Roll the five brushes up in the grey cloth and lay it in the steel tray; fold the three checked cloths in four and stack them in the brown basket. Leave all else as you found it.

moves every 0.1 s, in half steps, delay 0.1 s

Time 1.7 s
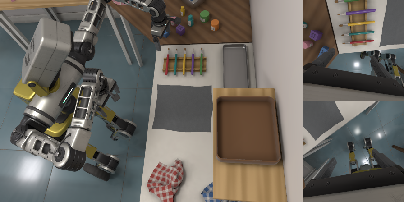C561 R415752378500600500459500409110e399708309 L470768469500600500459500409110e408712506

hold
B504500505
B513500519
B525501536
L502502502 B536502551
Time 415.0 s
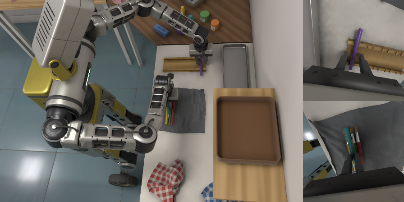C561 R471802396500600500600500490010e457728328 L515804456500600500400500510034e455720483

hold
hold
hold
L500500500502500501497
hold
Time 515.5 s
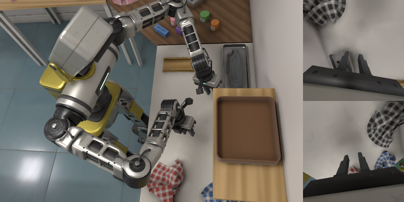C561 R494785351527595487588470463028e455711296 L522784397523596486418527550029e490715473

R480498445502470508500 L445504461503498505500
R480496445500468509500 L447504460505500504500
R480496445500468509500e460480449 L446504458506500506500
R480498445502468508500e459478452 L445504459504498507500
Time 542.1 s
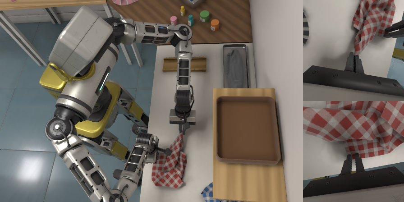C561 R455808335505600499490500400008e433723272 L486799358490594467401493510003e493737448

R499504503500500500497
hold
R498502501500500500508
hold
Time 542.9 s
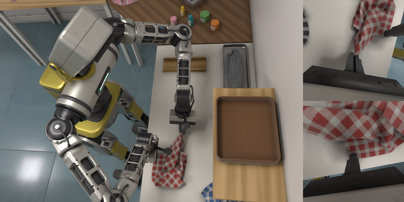C561 R455808335505600499490499400000e433724273 L486799358490594467401493510003e493737448

hold
hold
R499502498500500500497
hold
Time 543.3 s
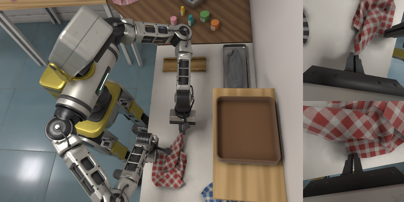C561 R455808335505600499491500400000e433724273 L486799358490594467401493510003e493737448

R500504500500500500506
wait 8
R499502498
hold
R500504500
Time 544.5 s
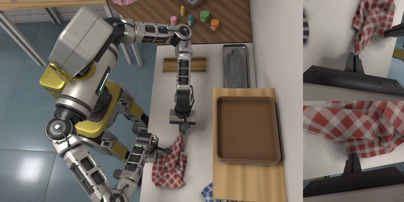C561 R455808335505600499491499400002e433724273 L486799358490594467401493510003e493737448

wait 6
R500502500
hold
hold
R500504500
hold
hold
hold
hold
hold
R500502500
hold
R500504500
hold
hold
hold
hold
hold
R500502500
hold
hold
R500504500
hold
hold
hold
hold
hold
R500502500
hold
R500504500
hold
hold
hold
hold
hold
R500502500
hold
R500504500
hold
hold
hold
R499498498500496500500 L500498500
R498492496500494500500 L499494503502500499500
R500484496500488500500 L499486503504500498500
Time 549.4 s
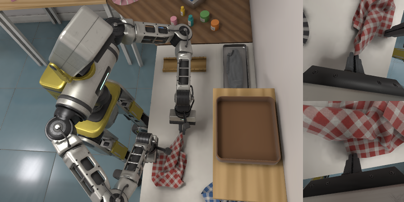C561 R455808335505600499492499400002e433724273 L486799358490594467401493510003e493737448

R501474493500482500495 L498482505505500497500
R500466491500476500500 L497476506505500497500
R499460489503472501500 L495472507507500496500
R501456488503470501500 L497468506509500495500
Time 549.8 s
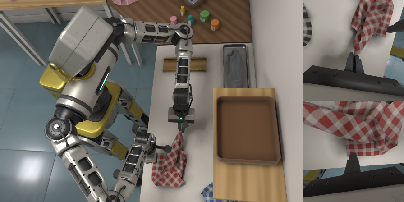C561 R455802333505600500507500400000e432719271 L486794359493595470401495509003e494735447

R501452488500468500500 L495468507509502495500
R501452488498468501500 L496468509507502496500
R500454487500468500500e488458490 L496466509507500496500
R500454487500468500500 L495462507507500496500
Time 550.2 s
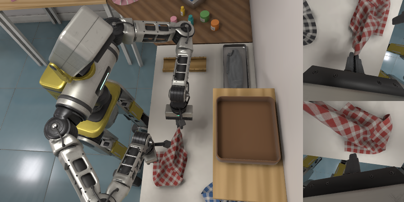C561 R455790330505600502534500406000e428709266 L485786362496597477400498510003e496730446

R500454487499468503500 L491460509507500496500
R500452487499468503500 L489458510507500496500
R501452486498468501500 L489456510506500499500
R500452487498468501500 L489452510507500501500
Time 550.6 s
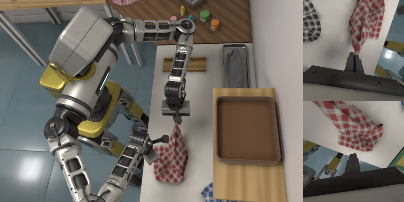C561 R455779327504600502556500417000e424701264 L483777364498598482400500510003e498725444

R500454487499468503500 L490452512506500499500
R501454486499468503500 L489452510504500500500
R501452486496468502500 L489452510504500500500
R501452486496468502500 L489454513506500499500
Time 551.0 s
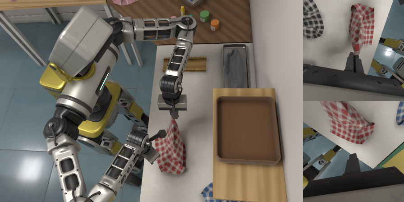C561 R455770324502600502572500431000e421697263 L481767366499599485400500509003e499721444

R501452486498468501500e484474499 L489454513507500501500
R502452487499468503500e483472498 L486452512507500501500
R504450491499470503500e487474500 L482450514506502499500e505464493
R505448493498472501500 L480450517506500499500
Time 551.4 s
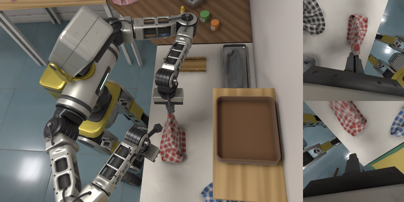C561 R455759322500600501587500451000e417691262 L478757368499599490400500510003e500716442

R507446496500472500500 L477448521506500499500
R508444498500472500500 L474448523507500501500
R509442500500474500500e498490501 L470448525507500501500e502452499
R509442504500476500500e502474508 L470450525506500499500e499440503
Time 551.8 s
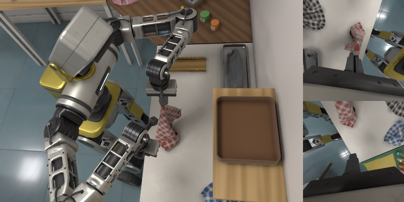C561 R457747321500600501595500470000e415686262 L472745373499600495400500510003e501708441

R509446504500478500500 L471452527506500499500e497444504
R508454503498480501500 L474458523e496454505
R507464501500484500500 L480466517503500501500e493456504
R505474502500490500500 L488476511503500501500e493462504
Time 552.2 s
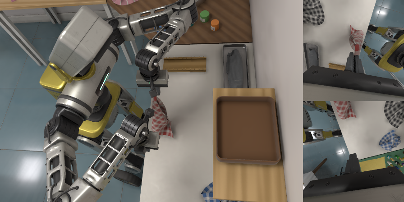C561 R459736322500600500599500486000e415681264 L466735378500600498400501510003e500696441

R503484501500494500500 L492486506503500501500e496480500
R502492499500496500500 L495492503
R500498500
L500500500
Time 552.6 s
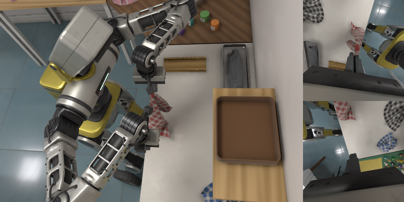C561 R459733322500600500600500490000e415680264 L465732380500600500400500510003e500691442

hold
hold
hold
hold
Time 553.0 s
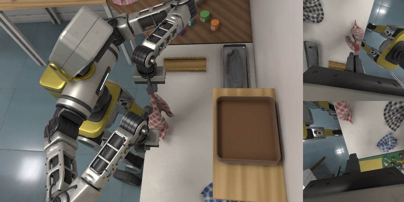C561 R459733322500600501600500490000e415680264 L465733380500600500400500510003e500691442

hold
hold
hold
hold
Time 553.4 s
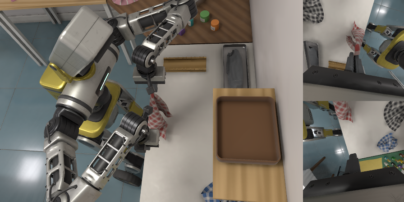C561 R459733322500600501600500490000e415680264 L465733380500600500400500510003e500691442

hold
hold
hold
hold
